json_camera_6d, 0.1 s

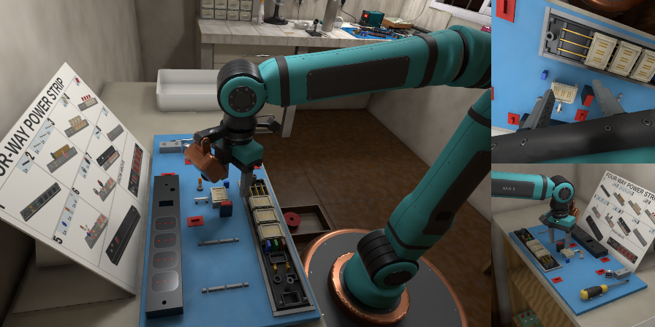R -27 43 657, -8 79 61, 66 50 -56, 61. Camera 514, 9 -79 -61
{"arm": {"position": [-0.027, 0.043, 0.657], "rotation": [0.749, -0.356, 0.558, 0.657, 0.502, -0.562], "gripper": 0.061}}

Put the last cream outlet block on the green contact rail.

{"arm": {"position": [-0.051, 0.039, 0.662], "rotation": [0.942, -0.136, 0.307, 0.325, 0.603, -0.729], "gripper": 0.061}}
